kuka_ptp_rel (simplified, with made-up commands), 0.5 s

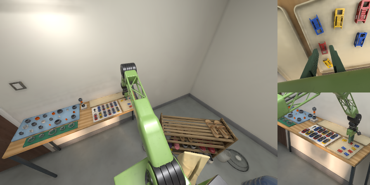R joints 8 67 76 0 37 -99, 1020 -144 22, 0 0 -100, -100 -1 0, 33. Torso joints 816. Base. Camera 17 156 930, 71 -36 -61, -45 -89 0

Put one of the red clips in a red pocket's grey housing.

PTP_REL {A1 -0.03, A2 0.83, A3 -0.52, A4 0.13, A5 -0.05, A6 -0.09}
GRIP(15.1)
